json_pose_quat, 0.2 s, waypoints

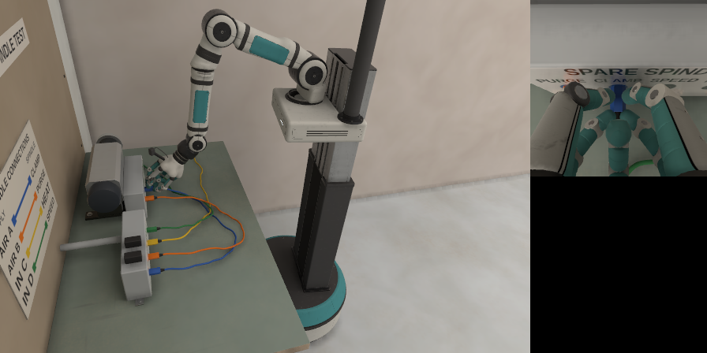R 639 88 73, 68 11 -73, -49 -67 -56, 20, tips 0 -21 147, 19 -6 147, 2 13 146, 12 -17 93, -14 2 145. Base. Camera 422 1256 904, -15 -82 -56, -99 14 7
{"arm": {"position": [0.639, 0.088, 0.073], "rotation": [0.193, -0.858, 0.356, -0.315], "gripper": 0.020, "thumb": [0.000, -0.021, 0.147], "index": [0.019, -0.006, 0.147], "middle": [0.002, 0.013, 0.146], "ring": [0.012, -0.017, 0.093], "little": [-0.014, 0.002, 0.145]}, "base": [0.000, 0.000, 0.000]}

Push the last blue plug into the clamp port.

{"arm": {"position": [0.658, 0.092, 0.080], "rotation": [0.203, -0.851, 0.352, -0.333], "gripper": 0.007, "thumb": [0.000, -0.020, 0.147], "middle": [-0.003, -0.002, 0.137], "ring": [0.012, -0.017, 0.094], "little": [0.001, 0.001, 0.138]}, "base": [0.000, -0.001, 0.000]}
